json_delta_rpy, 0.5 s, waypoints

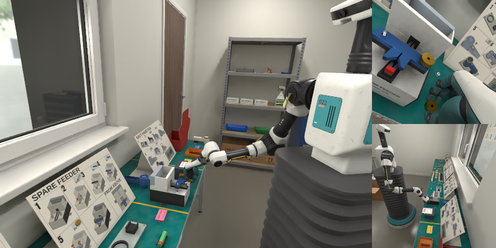R 386 -460 809, 0 0 -100, 88 -48 0, 16, tips 15 30 124, 25 61 126, 6 62 125, -10 40 59, -21 39 54. Base. Camera 623 529 1424, -19 -94 -27, -98 18 4

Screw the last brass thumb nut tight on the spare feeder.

{"arm": {"position": {"x": 18.2, "y": 21.3, "z": 83.9}, "rotation": {"roll": 0.3, "pitch": -0.2, "yaw": 27.6}, "grip": 0.02, "thumb": {"thumb_x": 2.7, "thumb_y": 19.7, "thumb_z": -6.3}, "index": {"index_x": -2.5, "index_y": -11.1, "index_z": -3.8}, "middle": {"middle_x": 0.6, "middle_y": -8.0, "middle_z": -2.9}, "ring": {"ring_x": 0.4, "ring_y": 1.4, "ring_z": -2.6}, "little": {"little_x": 0.0, "little_y": 1.3, "little_z": -1.6}}, "base": {"forward": 0.0, "left": -0.1, "turn_left": 0.0}}
